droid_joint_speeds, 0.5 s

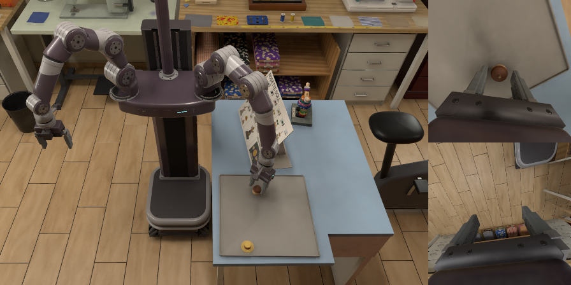R joints 43 9 37 96 0 39 -43, 323 -432 248, 0 0 -100, 0 100 0, 94. L joints 38 39 46 73 30 23 71, 402 403 58, 14 -13 -98, -67 -74 0, 52. Torso joints 813. Base. Camera 1305 183 1374, -66 2 -75, 1 100 1

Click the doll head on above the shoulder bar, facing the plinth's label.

[0.00, 0.00, 0.00, 0.00, 0.00, 0.00, 0.00, 0.00, 0.00, 0.13, 0.02, -0.11, 0.06, -0.04, -0.06, 0.45, 0.000, 0.000, 0.000, 0.000]
